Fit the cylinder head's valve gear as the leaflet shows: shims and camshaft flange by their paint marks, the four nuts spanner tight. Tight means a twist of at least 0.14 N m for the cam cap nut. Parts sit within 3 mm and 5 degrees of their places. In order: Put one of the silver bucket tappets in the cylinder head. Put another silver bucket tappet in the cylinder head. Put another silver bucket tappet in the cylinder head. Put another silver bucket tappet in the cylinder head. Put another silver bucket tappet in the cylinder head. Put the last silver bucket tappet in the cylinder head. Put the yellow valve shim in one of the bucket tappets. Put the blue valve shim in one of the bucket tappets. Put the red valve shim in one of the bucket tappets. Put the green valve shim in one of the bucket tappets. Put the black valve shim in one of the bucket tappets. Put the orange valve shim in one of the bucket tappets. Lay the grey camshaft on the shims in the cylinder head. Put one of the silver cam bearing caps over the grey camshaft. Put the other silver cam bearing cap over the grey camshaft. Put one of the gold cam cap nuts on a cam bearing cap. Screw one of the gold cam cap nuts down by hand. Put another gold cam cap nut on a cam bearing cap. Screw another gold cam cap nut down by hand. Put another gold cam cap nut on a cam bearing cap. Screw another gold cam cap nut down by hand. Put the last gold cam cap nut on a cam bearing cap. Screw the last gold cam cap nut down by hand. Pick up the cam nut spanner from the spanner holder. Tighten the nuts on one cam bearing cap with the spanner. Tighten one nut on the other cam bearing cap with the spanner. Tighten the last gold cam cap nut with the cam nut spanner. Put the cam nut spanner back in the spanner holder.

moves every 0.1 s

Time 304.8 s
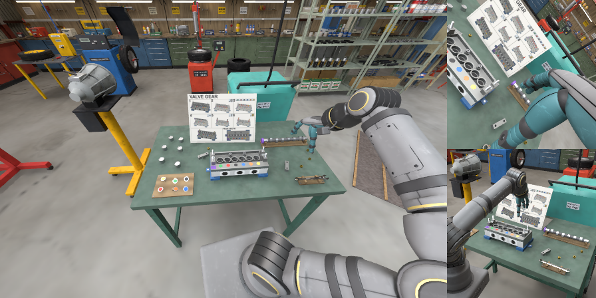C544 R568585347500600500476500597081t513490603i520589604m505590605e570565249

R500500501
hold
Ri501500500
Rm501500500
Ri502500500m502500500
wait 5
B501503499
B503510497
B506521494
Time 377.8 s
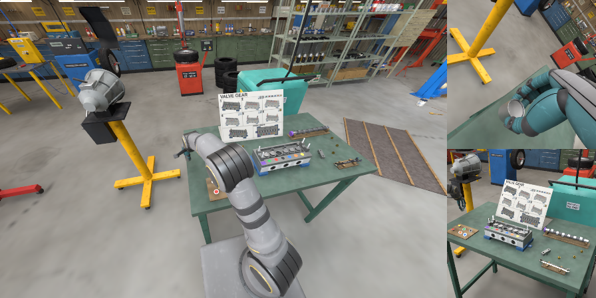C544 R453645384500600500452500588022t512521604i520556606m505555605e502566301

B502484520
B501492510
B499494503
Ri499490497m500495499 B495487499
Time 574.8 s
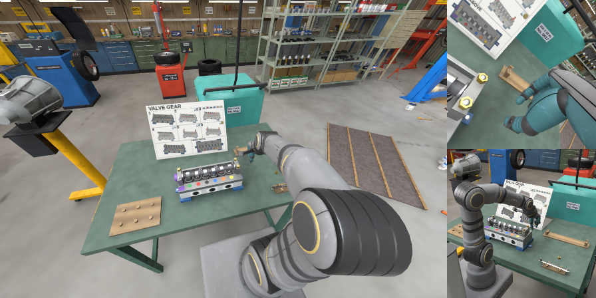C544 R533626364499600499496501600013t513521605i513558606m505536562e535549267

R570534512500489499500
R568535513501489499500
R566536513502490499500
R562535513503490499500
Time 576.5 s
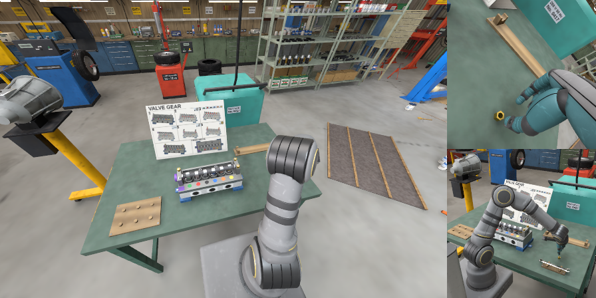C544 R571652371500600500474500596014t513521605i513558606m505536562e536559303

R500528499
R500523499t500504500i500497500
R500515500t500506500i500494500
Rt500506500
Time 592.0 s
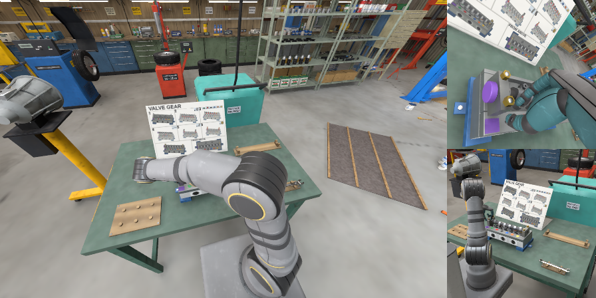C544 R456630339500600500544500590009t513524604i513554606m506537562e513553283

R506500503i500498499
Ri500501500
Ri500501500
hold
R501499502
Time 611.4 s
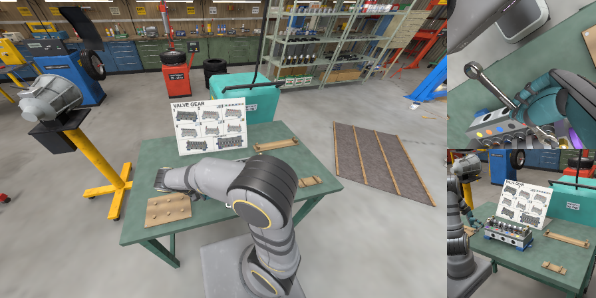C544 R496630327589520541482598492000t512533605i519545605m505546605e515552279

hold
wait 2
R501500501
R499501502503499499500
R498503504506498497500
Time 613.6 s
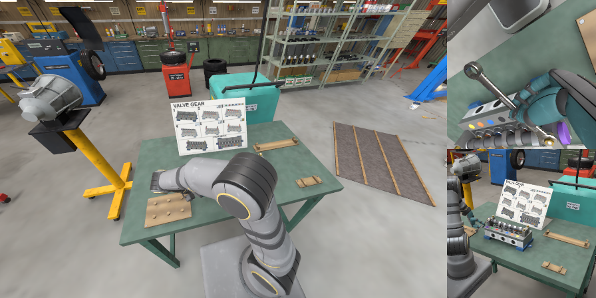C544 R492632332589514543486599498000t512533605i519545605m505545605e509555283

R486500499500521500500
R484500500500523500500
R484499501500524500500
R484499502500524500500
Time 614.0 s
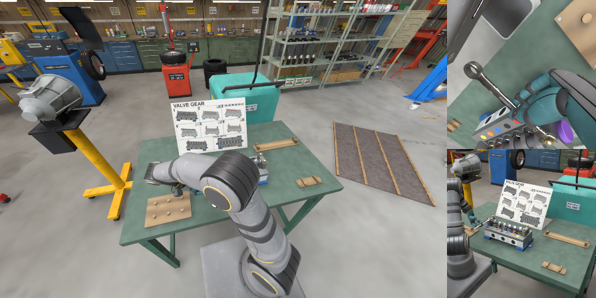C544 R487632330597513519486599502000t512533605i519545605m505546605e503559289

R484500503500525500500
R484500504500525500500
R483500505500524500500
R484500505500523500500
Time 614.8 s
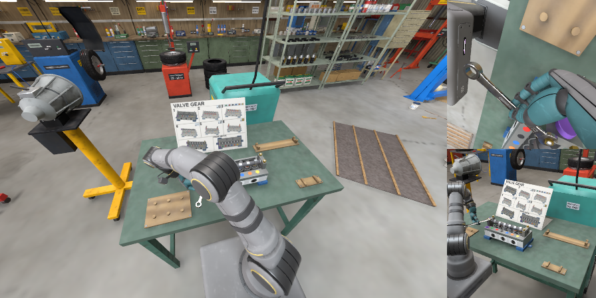C544 R480632331597513482488599507000t512533605i519545605m505546605e496568297

hold
hold
R501500500500498501500
R503500500500494501500
R505500499500491500500
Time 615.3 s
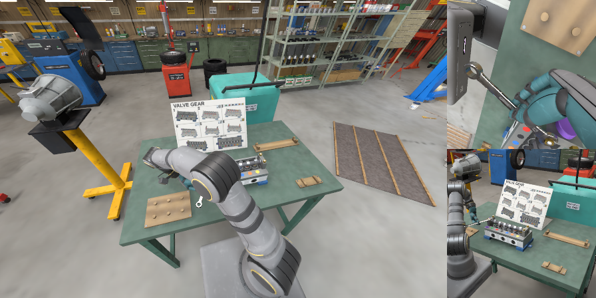C544 R481632330598514484487599507000t512533605i519545605m505546605e496567297

R506499498500489500500
R506499496t501514495i499492497
R505499495500495500500
R503499493
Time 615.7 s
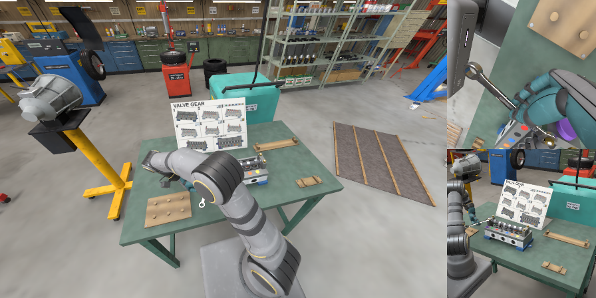C544 R482632330599514492487599506000t512533605i520544605m505546605e497565295

R502499492
R501499492
R501499492
R501499492
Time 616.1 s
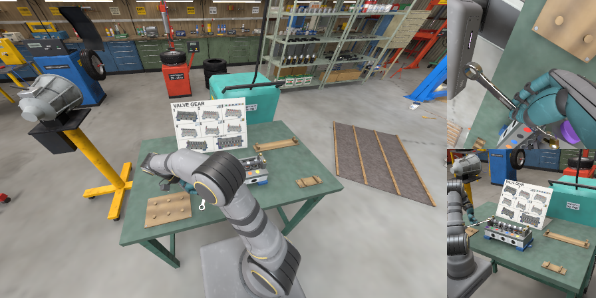C544 R482632327599514493487599506000t512533605i520544605m505546605e498564294

R502499492
R502499493
R502499495
hold
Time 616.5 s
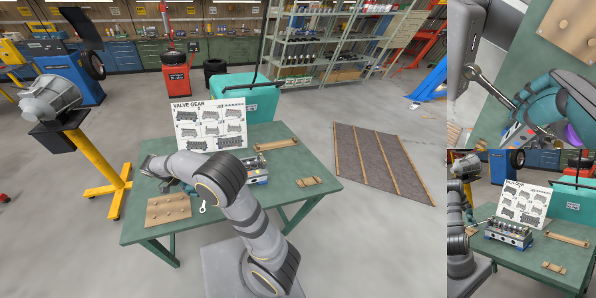C544 R483632325599514493487599506000t512533605i520544605m505546605e499563293

hold
hold
R501498501
R501493502500501501500
R500487504500503503500
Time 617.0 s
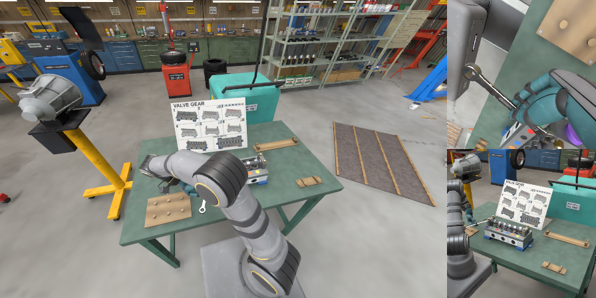C544 R483631325599514492487599506000t512533605i520544605m505546605e499563292

R499484508501509509500
R499483514502515516500
R499483518505522522500
R499483522507527526500
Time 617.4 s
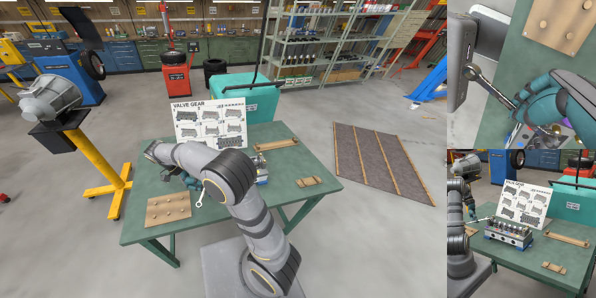C544 R482627328593530478472595512000t512533605i520544605m505546605e503561292

R500485521510530528500
R500486521513531528500t503515494
R501488520516531528500
R501489521518532526500
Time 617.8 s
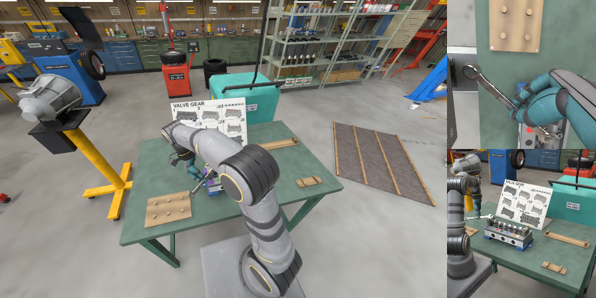C544 R481624334569558458454581536000t512533605i520544605m505546605e511556290

R500490524517534521500
R499491529515536516500
R497493535511539510500
R496495540506542505500
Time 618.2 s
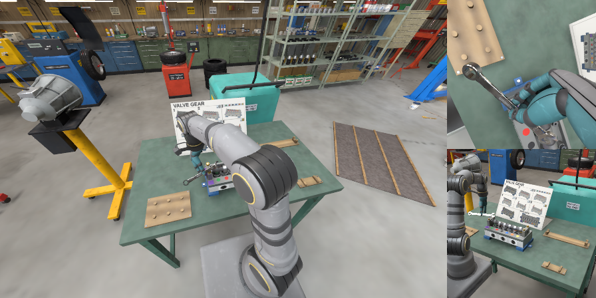C544 R479622342539575447461566564000t512533605i520544605m505546605e517554287

R495497544499543500500
R494499546493543498500
R494501547487542497500
R495503547483540497500
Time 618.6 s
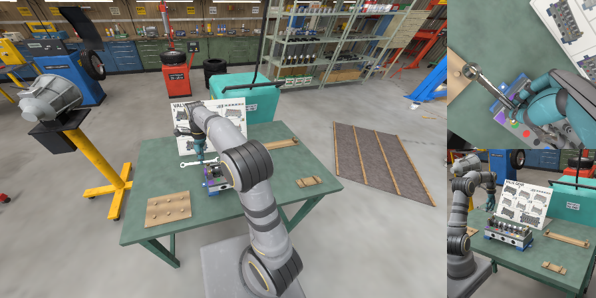C544 R476621355512570430493571570000t512533605i520544605m505546605e512560298

R495504545484540499500
R496504543488541500500
R496504538495542501500
R498503534498542501500
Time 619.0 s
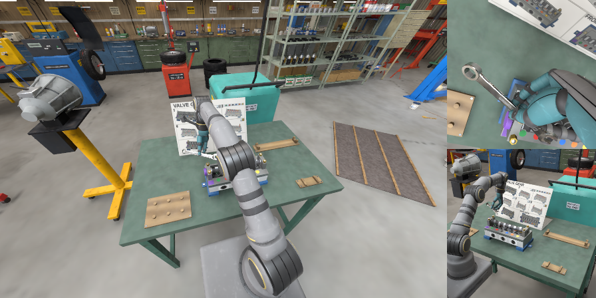C544 R474622366484561423518579559000t512533605i520544605m505546605e508574314

R499504529495541503500
R500506525489539507500
R500508520483537513500
R501509516480535517500
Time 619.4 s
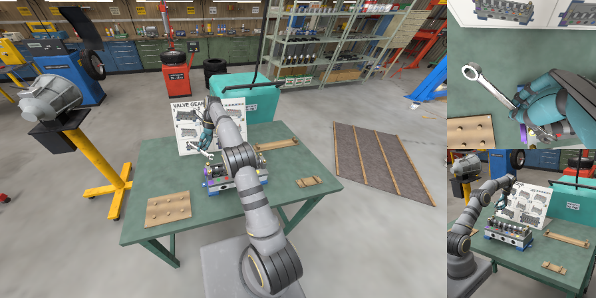C544 R472624375446550433535586536000t512533605i520544605m505546605e511580320

R501510515480533521500
R501512515481532522500
R501513515484528521500t502514495i498492497
R500514513488524518500
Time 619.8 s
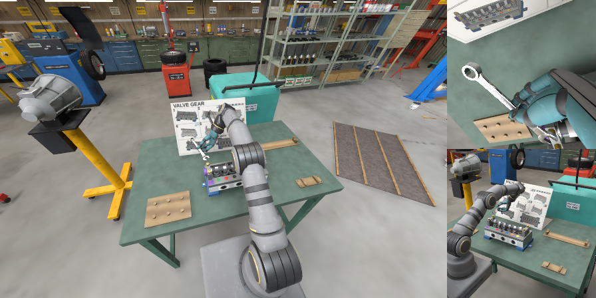C544 R471627380418523448522597508000t512533605i520544605m505546605e518582323

R500515509493516512500
R500514505
R501510502
R501506501
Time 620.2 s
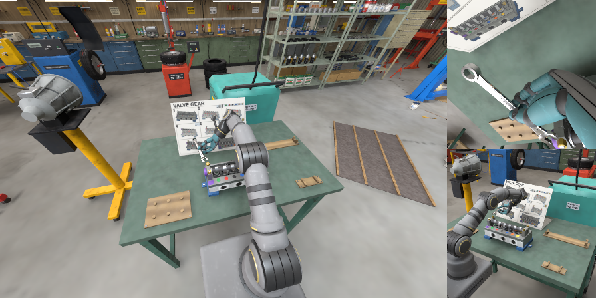C544 R470630382411514456515599502000t512532605i519544605m505545605e521582324

hold
hold
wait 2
R501500499499500500500
R502501497497501500500
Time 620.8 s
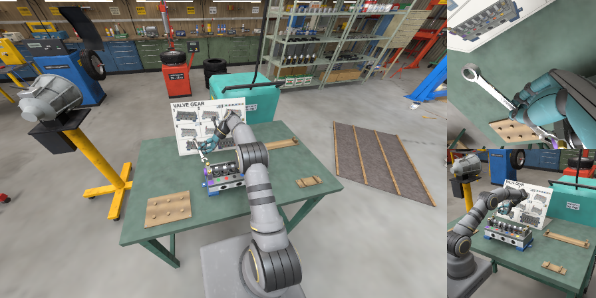C544 R471631382411514456515599502000t512532605i519544605m505545605e521582324

R503502495496501500500
R504503494496501500500
R505503494497501500500
R505502494
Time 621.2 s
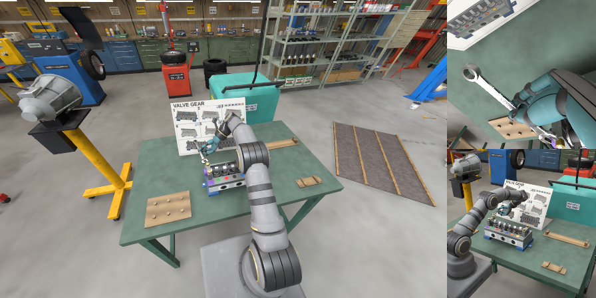C544 R472632381411512457515599498000t512532605i519544605m505545605e521582324

R505501494e498493495
R505500493
R505500493
R506500493
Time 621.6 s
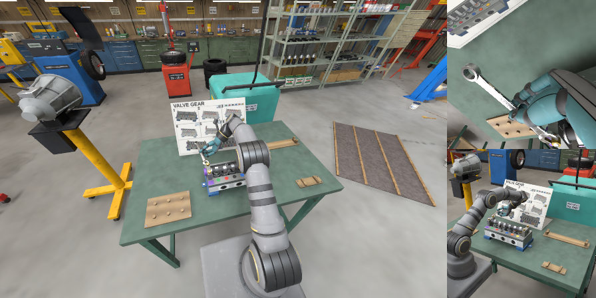C544 R473632379411512457515599497000t512532605i519544605m505545605e521579322

R506499494
R506499494
hold
hold
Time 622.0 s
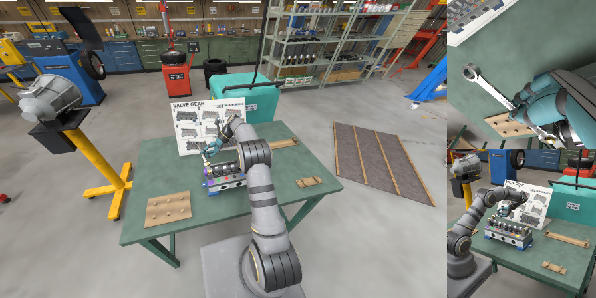C544 R474632377411512457515599497000t512532605i519544605m505545605e521577321

R502500499
hold
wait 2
R505499501500507500500
R510499501500514500500
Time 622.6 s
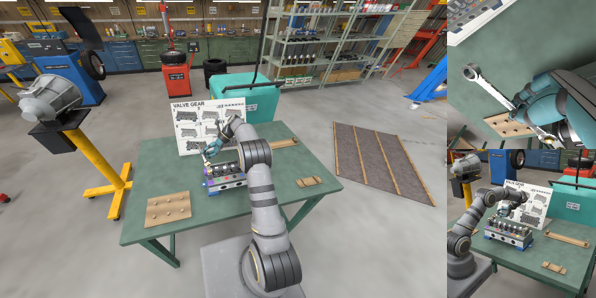C544 R475632377410512458515599497000t512532605i519544605m505545605e522577321

R515499501500521500500
R517499501500523500500
R518500500500524499500
R518500499500524499500
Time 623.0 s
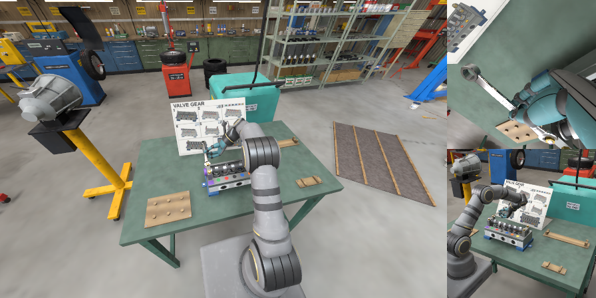C544 R479632378403512479513599494000t512532605i519544605m505545605e524569315

R518499497500525499500
R517499496500525500500
R517499495500524500500
R517500494499523500500
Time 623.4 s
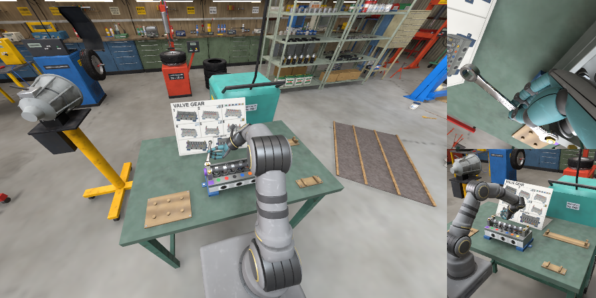C544 R484632378401512505512599491000t512532605i519544605m505545605e526562307

R513500495499517500500
hold
hold
R502499499
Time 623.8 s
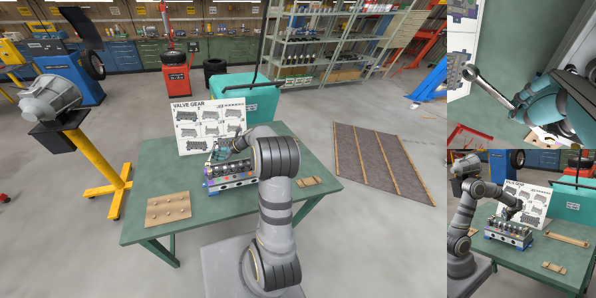C544 R487632378403512519510599488000t512532605i519544605m505545605e527559302

hold
hold
R500499500500497500500
R498499501500494500500
R496499502500490500500
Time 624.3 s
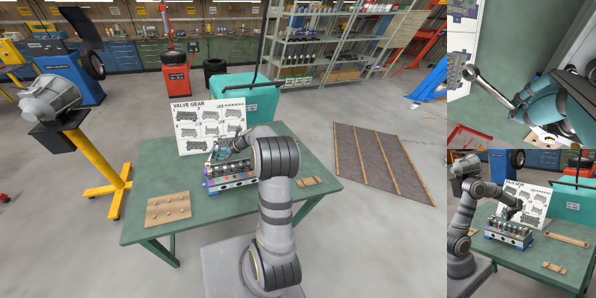C544 R486632378402512518510599489000t512532605i519544605m505545605e527559303

R494499503500489500500
R495499504
R497499506
R499499507
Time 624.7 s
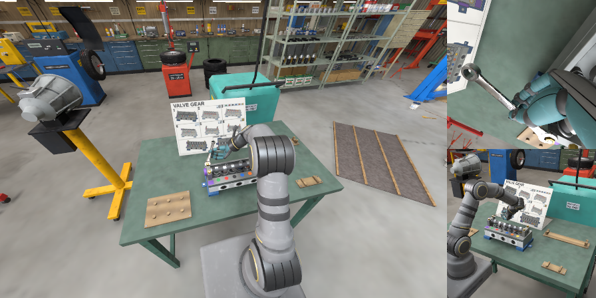C544 R485632379401512509511599489000t512532605i519544605m505545605e526562306

R500499508
R500499509
R499499509
R499499509
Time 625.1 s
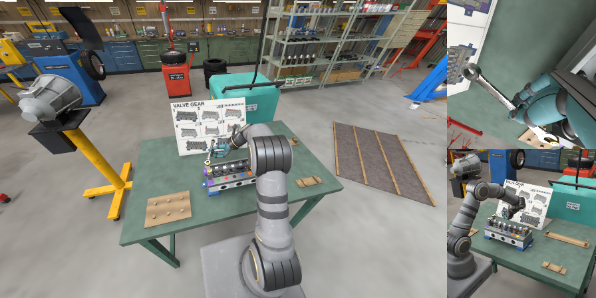C544 R484632381401512508512599490000t512532605i519544605m505545605e526563308

R499499508
R500499507
hold
R501499503
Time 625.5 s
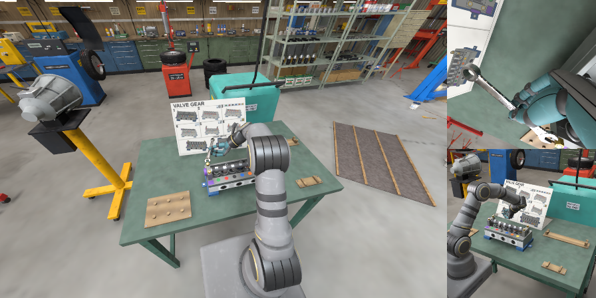C544 R484632383401512508512599490000t512532605i519544605m505545605e526564310

hold
hold
hold
R505491501500501500500t503514495m500495498
R511482500500502500500
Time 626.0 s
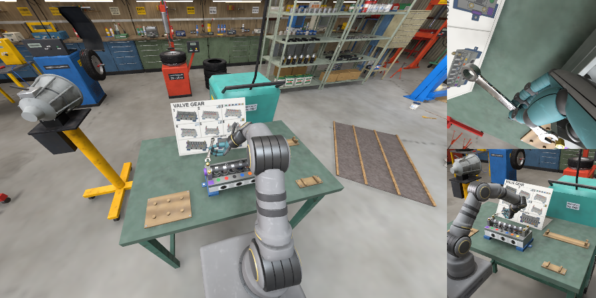C544 R484632384401512508511599490000t512532605i519544605m505545605e526564310

R526472500500506500500
R541467499500509500500
R554465499500512500500
R562466500500513500500
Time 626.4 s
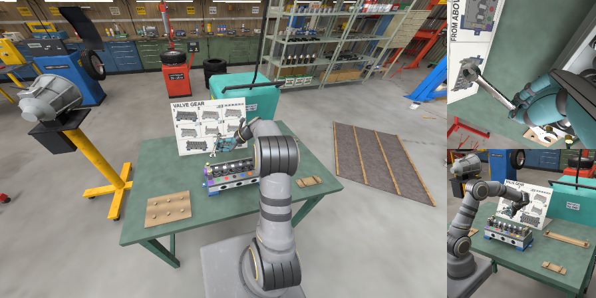C544 R494623384402513516511599489000t512532605i519544605m505546605e529560305

R565469500500514500500
R569475500500514500500
R571483499500514500500
R572490499500514500500
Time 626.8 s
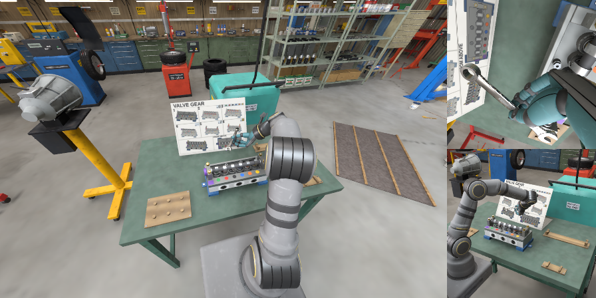C544 R515614384406513531509599487000t512532605i519544605m505546605e533557300

R573498500500514500500
R572505500500514500500
R571514500500515500500
R569522500500515500500
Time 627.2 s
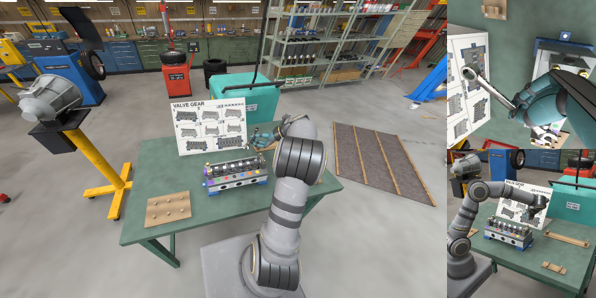C544 R537615385411513544507599486000t512532605i519544605m505546605e538558300

R565528499500514500500
R560531499500513500500
R551531499500512500500
R541529500500510500500
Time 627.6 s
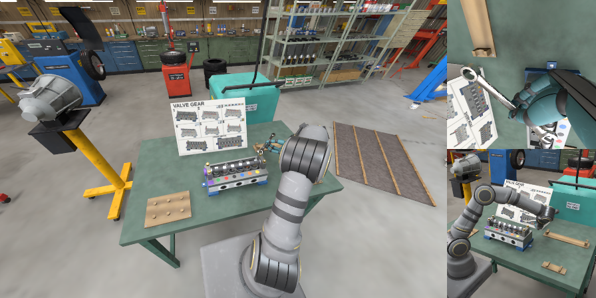C544 R556624385418512556505599485000t512532605i519544605m505546605e544562305

R527524500
R515519500
R506512500
hold
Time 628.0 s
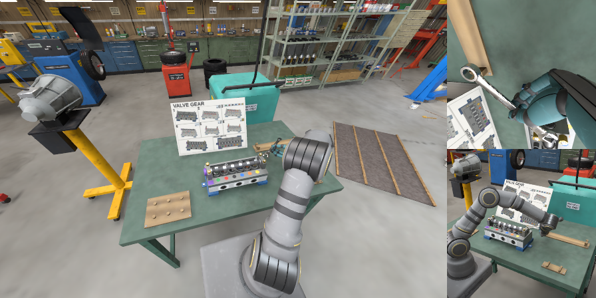C544 R563630385422512561504599485000t512532605i519544605m505546605e547565307

hold
hold
hold
R499500499
R499501497
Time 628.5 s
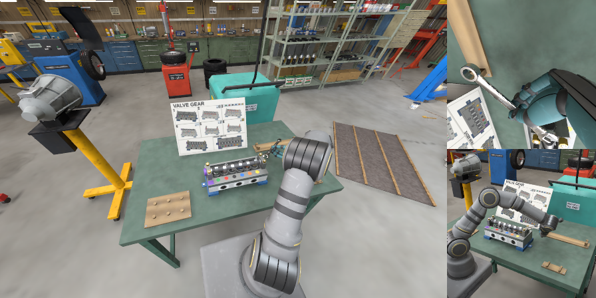C544 R563631385422512561504599485000t512532605i519544605m505546605e547565307

R498502495499500501500
R498502494
R497502494499499501500
R497502494
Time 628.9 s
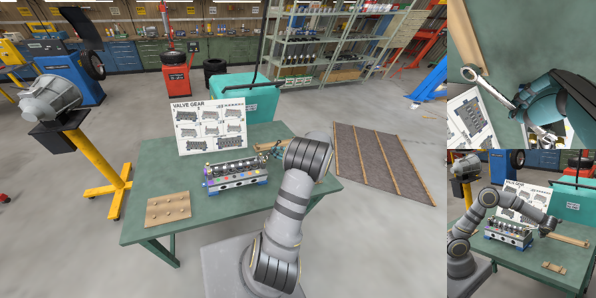C544 R562632383422512561503599484000t512532605i519544605m505546605e547564307

R497502493
R497501493
R497500493
R496499493
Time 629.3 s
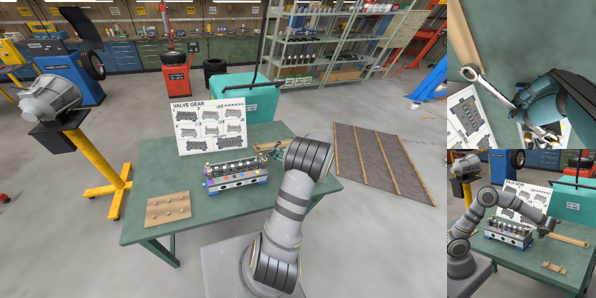C544 R561632381421512560503599484000t512532605i519544605m505546605e547564306

R496499493
R496500493499500500500
R498500495
hold
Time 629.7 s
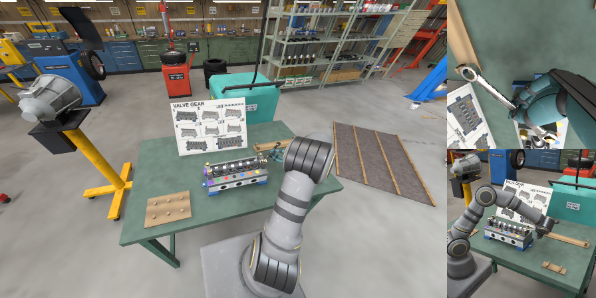C544 R560632379421512560503599484000t512532605i519544605m505546605e546562304

hold
hold
R503500496500507500500
R505500491500514500500
R507499487500521500500
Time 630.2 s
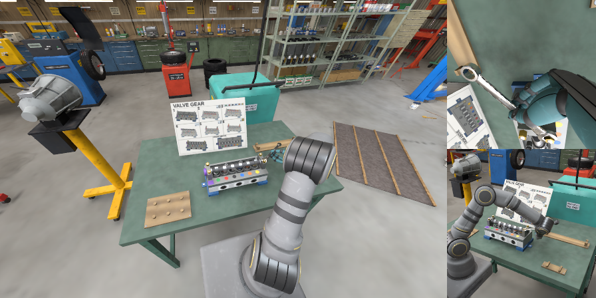C544 R561632378424513564502599484000t512532605i519544605m505546605e545561303

R507499486500523500500
R507499485500524500500
R506500484500524500500
R505500483500525500500
